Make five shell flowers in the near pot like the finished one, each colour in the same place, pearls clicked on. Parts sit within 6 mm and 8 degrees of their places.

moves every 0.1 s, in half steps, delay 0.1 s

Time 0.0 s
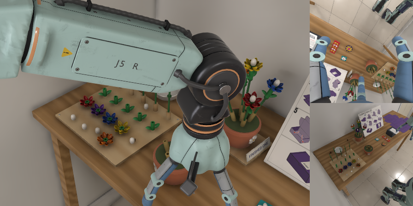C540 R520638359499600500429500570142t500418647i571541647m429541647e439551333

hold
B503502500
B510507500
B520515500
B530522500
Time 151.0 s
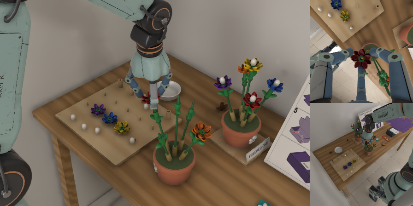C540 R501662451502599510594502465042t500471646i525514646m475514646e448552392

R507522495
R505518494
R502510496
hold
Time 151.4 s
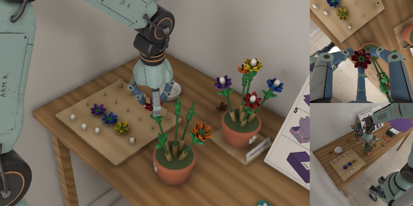C540 R502666450502599510594502465042t500471646i525514646m475514646e449553393

hold
Rm501499500
Rt500501500i499500500m501500500
Rt500499500i501501500m499501500
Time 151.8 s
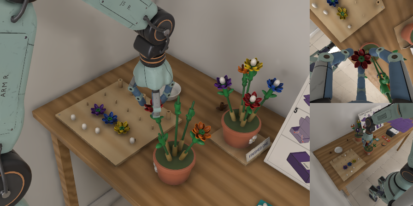C540 R502667450502599510594502465042t500471646i525514646m474514646e449553393

Rt500496500i503502500m497502500
Rt500494500i505503500m495502500
Rt500490500i508505500m492505500
Ri507504500
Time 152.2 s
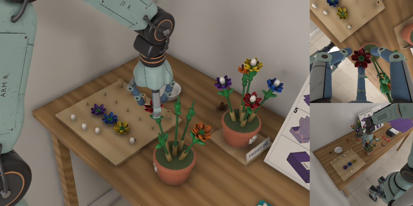C540 R502667450502599510594501465051t500466647i529517646m471516646e449553393

hold
hold
hold
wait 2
R499472497
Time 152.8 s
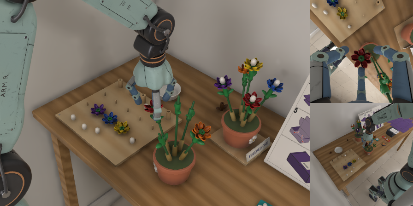C540 R502667450502599510594501465064t500460647i535520646m465520646e449553393

R497444496t500504500i497498500m503498500
R487442502i496498499m504497499
R476458517i497499500m503498500
R459490539499504502500t500504499i495497499m505497499
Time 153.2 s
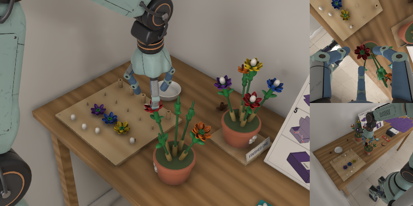C540 R499656451503599511594501465057t500463647i532518646m468518646e444551389

R447520558496506503500t500501500i500500501m500500501
R442542564496506503500t500499500
R442552564496506503500
R445556562497506501500
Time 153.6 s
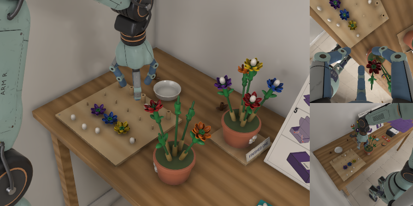C540 R489662462502600508592501462056t500464646i531518647m469518647e446552394

R448558561497506501500
R446562560496506503500
R446564560496506503500
R449562559499506502500
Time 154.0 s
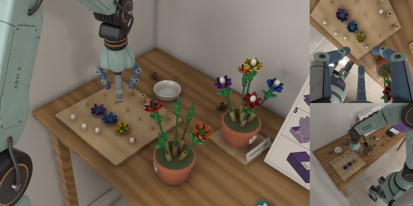C540 R477675475501600504590501457057t500463646i531518647m469518647e449557407

R446566560499506502500
R449566559497506501500
R451568555496506503500
R454568553499506502500
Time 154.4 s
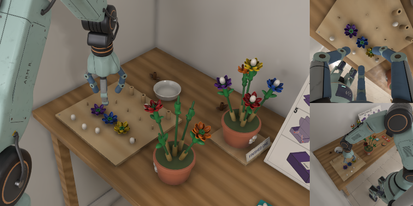C540 R466689488501600501588500453057t500463646i531518647m469518647e449566422

R460568547499506502500
R472560533
R484546518
R494524508
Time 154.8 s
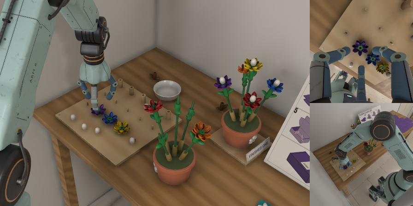C540 R458703497500600500587500450057t500463646i531518647m469518647e448576435

hold
hold
hold
R502516501
R502532501
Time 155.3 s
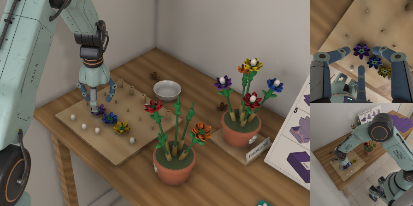C540 R458705497500600500587500450057t500463646i531518647m469518647e448578437

R502534501
R500526500
R500514500
hold
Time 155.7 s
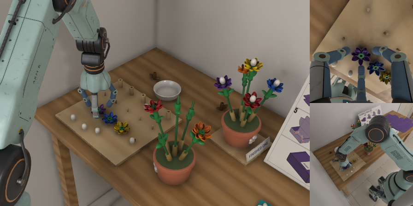C540 R458712497500600500587500450057t500463646i531518647m469518647e449582441

hold
Rt500511501i495497500m505497500
hold
Rt500505500i495497500m505497500
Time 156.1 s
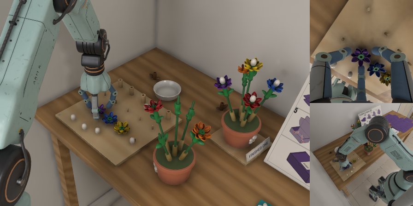C540 R458712497500600500587500450049t500469647i529517647m471517647e449582441

Ri495497500m501500500
Rt500505498i497498499m503498499
Rt500506499m504498499
hold
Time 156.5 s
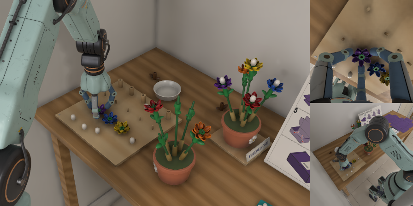C540 R458712497500600500587500450045t500471647i526515647m472516647e449582440

hold
hold
R500502500
R500504500
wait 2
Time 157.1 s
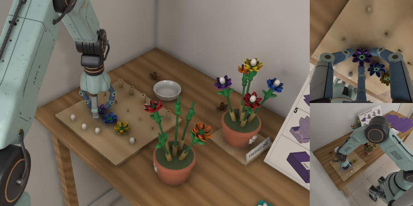C540 R458712497500600500587500450045t500471647i527516647m472516647e449582441

hold
R503496499t500506498i494497498m506496498
R503490499t500507498i494496498
R500480500
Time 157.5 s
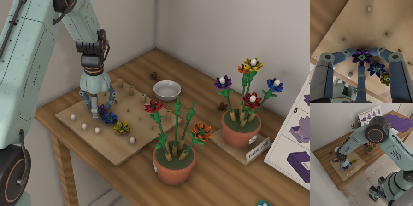C540 R458712497500600500587500450043t500473647i526515647m473514647e449582440

R498476499m505499498
R498484499t500501499m502501499
R500494500t500500499m502499500
hold
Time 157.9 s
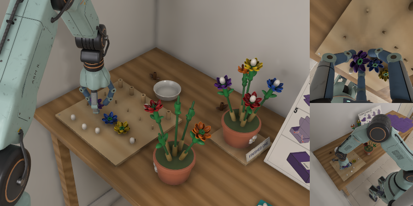C540 R458708497500600500587500450032t500478646i522512645m478513645e448580439

hold
R500502518t500497501i503502501m498501501
R498502533t500500501i498499500m502499500
R497502541i498499500
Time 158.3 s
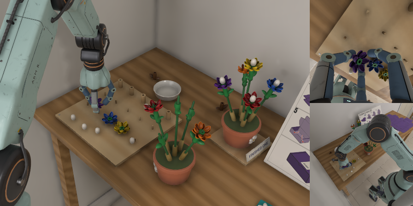C540 R458708499500600500587500450032t500477645i522512645m479512646e448581439

R497502541
R497502541i498499500m502499500
R497506537i498499500
R499512529i499500500
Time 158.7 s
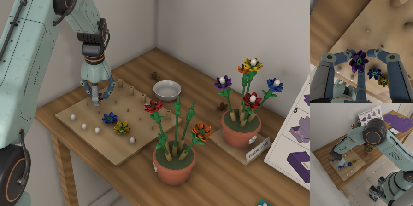C540 R457708507500600500587500450029t500477646i520511645m480511646e448586444

R499516515t500499500m500501500
R499520506i501501500m499501500
R501520503
R502512501t500499500i501501501
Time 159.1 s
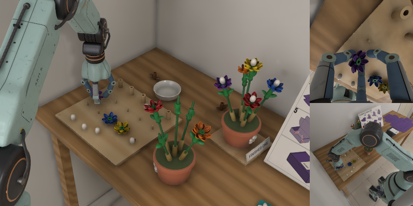C540 R457712511500600500587500450029t500477646i519511645m481511646e448590447

Rm499500500
hold
hold
Rt500499500i501500500m499501500
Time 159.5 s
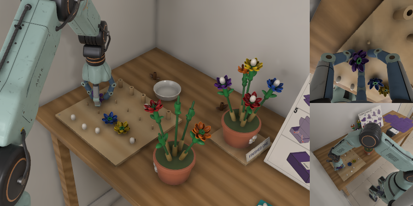C540 R457713512500600500587500450032t500476646i521512646m480512646e448591447

Rt500494501i505503501m495503501
Rt500489501i510505501m490506501
Rt500489500i510506500m490506500
Rm493504500
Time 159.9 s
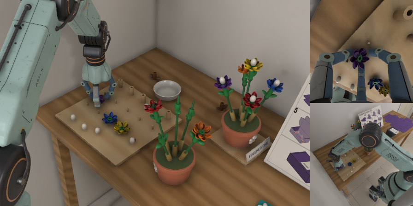C540 R457713512500600500587500450043t500470647i525515647m475514647e448591447

hold
hold
hold
hold
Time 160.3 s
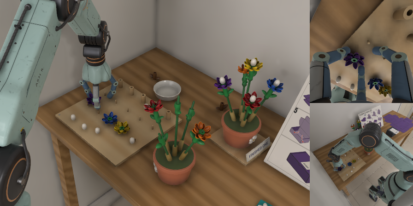C540 R457713512500600500587500450058t500463646i532519647m468518646e448591447

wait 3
R489500499
R483500498
R482498500
R484494501i499499500m501500500
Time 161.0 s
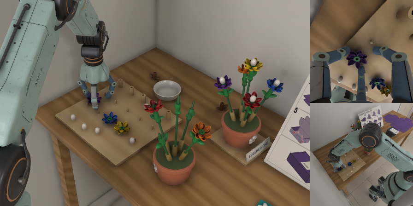C540 R455713511500600500587500450058t500463646i532519647m468518646e447590447

R491490500t500504500i495497499m505497499
R498488499t500499500i500499500m501500500
R500492500t500504499i495497499m505497499
Rt500500501i501501500m498501500
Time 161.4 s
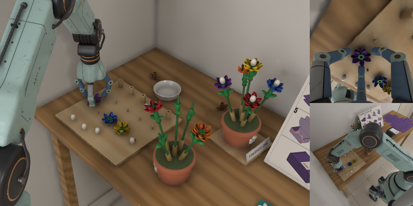C540 R453712511500600500587500450053t500465646i529517646m471517646e446589447

Rt500500501
hold
Rm499501501
hold
R498502499t500506500i496497501m504497501
Ri492495501m504497500
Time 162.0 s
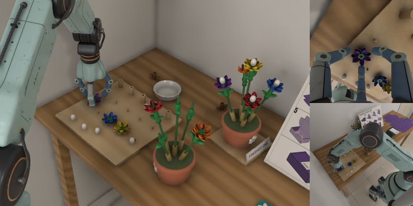C540 R453711511500600500587500450053t500466647i530517646m470518647e446589447

Rt500506500i496498501m505497500
Rt500505500i496497500m505497500
Rt500503499i496498498m503498499
Ri495497498m503498498
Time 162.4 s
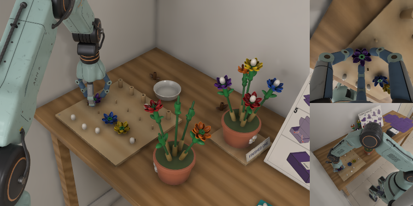C540 R453711511500600500587500450044t500471647i526515647m473515648e446589447

Ri496498498
hold
Ri497498499
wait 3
R501496498
R501492498
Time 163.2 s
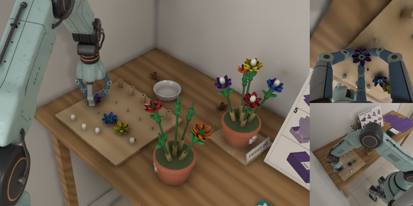C540 R453711511500600500587500450044t500470647i525514647m473515646e446589447

R500490500
R500490500
R500492500m503499500
Rt500501500i498499500
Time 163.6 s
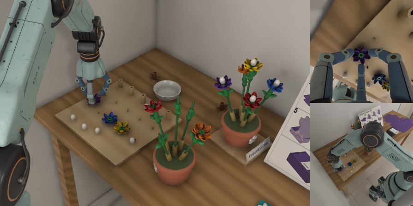C540 R453709511500600500587500450038t500472646i523513646m475514646e446588446

Rt500501500
Ri500501501m501499501
Ri499500500m501500500
Rt500498500i502501500m499501500
Rt500494500i506503500m495503500
Rt500492500i508505500m493504500
